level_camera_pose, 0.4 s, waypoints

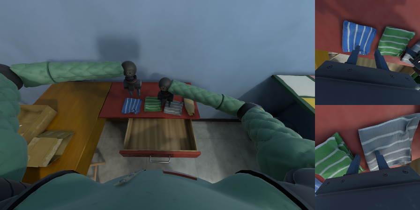R 67 656 513, 8 100 -2, 96 -8 -27, 45. L -162 552 526, 0 100 0, 100 0 -2, 44. Base. Head 0 52. Camera 1435, 0 79 61, 100 0 0
R517664378508600498596492473045 L460638382500600500600500498044 B500500500 E500500

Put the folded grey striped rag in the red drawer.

R517664379508600498596492473045 E501500
